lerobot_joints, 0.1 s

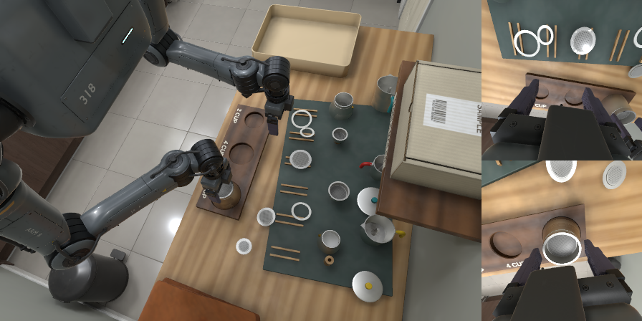R joints -9 13 -60 101 14 -85 46, 194 0 104, 0 -1 -100, 1 -100 1, 86. L joints -21 4 -7 115 21 -94 -12, 307 247 168, 0 0 -100, 1 -100 0, 87. Torso joints 717. Base. Camera 474 -265 970, -26 38 -89, 93 34 -13
{"right_j1.pos": -8.8, "right_j2.pos": 13.4, "right_j3.pos": -59.7, "right_j4.pos": 101.1, "right_j5.pos": 14.2, "right_j6.pos": -85.3, "right_j7.pos": 46.0, "right_grip.pos": 91, "left_j1.pos": -20.9, "left_j2.pos": 4.2, "left_j3.pos": -6.7, "left_j4.pos": 115.2, "left_j5.pos": 20.6, "left_j6.pos": -93.9, "left_j7.pos": -12.4, "left_grip.pos": 93, "t1.pos": 716.7, "forward.pos": 0.0, "left.pos": 0.0, "turn_left.pos": 0.0}

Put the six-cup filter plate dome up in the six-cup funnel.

{"right_j1.pos": -9.4, "right_j2.pos": 14.3, "right_j3.pos": -58.1, "right_j4.pos": 103.3, "right_j5.pos": 13.8, "right_j6.pos": -86.6, "right_j7.pos": 45.1, "right_grip.pos": 91, "left_j1.pos": -19.0, "left_j2.pos": 3.5, "left_j3.pos": -7.1, "left_j4.pos": 111.9, "left_j5.pos": 20.4, "left_j6.pos": -92.5, "left_j7.pos": -12.1, "left_grip.pos": 93, "t1.pos": 716.7, "forward.pos": 0.1, "left.pos": 0.0, "turn_left.pos": 0.0}
